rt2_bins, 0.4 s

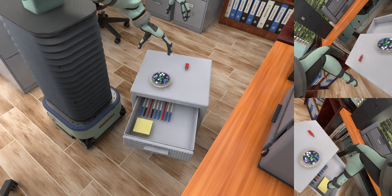R 515 97 799, -1 -8 -100, 89 45 -4, 81, tips 13 -18 99, 18 96 99, 3 97 101. L 445 364 808, -1 0 -100, -100 0 1, 81, tips 13 10 103, 18 -89 104, 3 -90 105. Camera 879 -423 1260, -39 52 -76, 79 61 0

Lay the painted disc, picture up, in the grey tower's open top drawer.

0 122 179 114 126 129 151 0 128 130 129 128 126 129 128 128 128 139 143 129 128 128 128 0 128 128 128 128 128 128 128 128 128
